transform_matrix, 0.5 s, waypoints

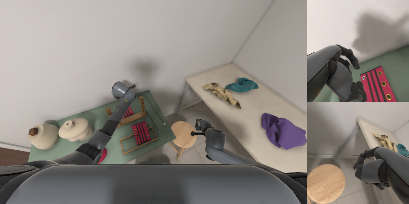R 355 -295 908, -1 0 -100, 95 -31 0, 0, tips 35 77 95, 29 110 121, 6 40 65, -13 38 59. L 584 236 940, -5 -4 -100, -73 -68 6, 17, tips 17 -22 108, 26 -67 109, 6 -44 75, -13 -40 67. Head 0 56. Camera 121 -1 1576, 56 0 -83, 0 -100 0
right matrix: 0.310 0.951 -0.006 0.355 0.951 -0.310 -0.003 -0.295 -0.004 -0.005 -1.000 0.908; gripper: 0.000; thumb: 0.035 0.077 0.095; index: 0.029 0.110 0.121; middle: 0.006 0.040 0.065; ring: -0.013 0.038 0.059
left matrix: 0.677 -0.734 -0.055 0.584 -0.736 -0.676 -0.035 0.236 -0.011 0.064 -0.998 0.940; gripper: 0.017; thumb: 0.017 -0.022 0.108; index: 0.026 -0.067 0.109; middle: 0.006 -0.044 0.075; ring: -0.013 -0.040 0.067
head: -0.001 0.972

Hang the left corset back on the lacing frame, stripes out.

right matrix: 0.310 0.951 -0.006 0.356 0.951 -0.310 -0.003 -0.295 -0.005 -0.005 -1.000 0.908; index: 0.029 0.110 0.120
left matrix: 0.698 -0.702 -0.139 0.608 -0.715 -0.690 -0.112 0.246 -0.017 0.178 -0.984 0.879; gripper: 0.015; thumb: 0.017 -0.024 0.108; ring: -0.013 -0.041 0.067
